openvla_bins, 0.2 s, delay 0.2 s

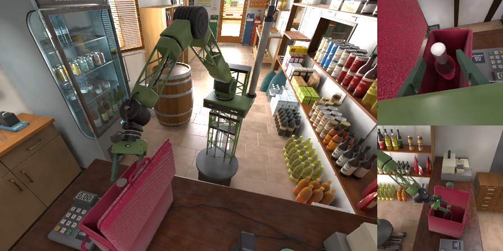R -215 185 580, -6 96 -27, -100 -5 8, 71. Base. Camera 796, -1 -79 -61

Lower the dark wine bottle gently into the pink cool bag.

128 102 122 129 128 129 196 128 128 128
